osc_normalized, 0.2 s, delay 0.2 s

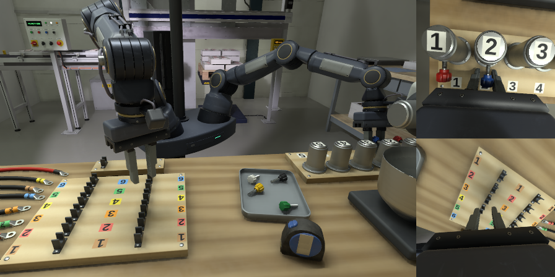R 505 -450 961, 0 0 -100, 0 -100 0, 27. L 732 210 890, 28 -20 -94, -56 -83 1, 26. Camera 914 -627 1231, -69 59 -41, 65 76 1

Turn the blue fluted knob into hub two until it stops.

[0.001, -0.001, 0.005, 0.000, 0.000, 0.000, 0.50, -0.003, 0.000, 0.127, 0.000, 0.000, 0.000, 0.54]
